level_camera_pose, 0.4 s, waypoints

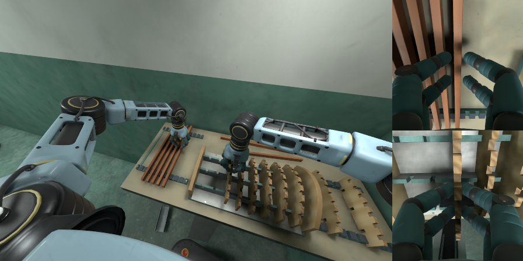R 146 479 276, 3 100 -2, 96 -3 -29, 2, tips 19 -9 130, 19 10 130, -19 10 131, -19 -9 131. L -84 561 464, 1 100 0, 96 -1 -29, 15, tips 19 15 131, 19 -16 131, -19 -16 131, -19 16 131. Base. Camera 619, 0 70 71, 100 0 0
R536620319503600498596497471002t500500500i500500500m500500500r500500500 L479640366501600500596499471015t500500500i500500500m500500500r500500500 B500500500

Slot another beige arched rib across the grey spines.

R536626319502600498596497471000t500519489i500467478m500467478r500532478
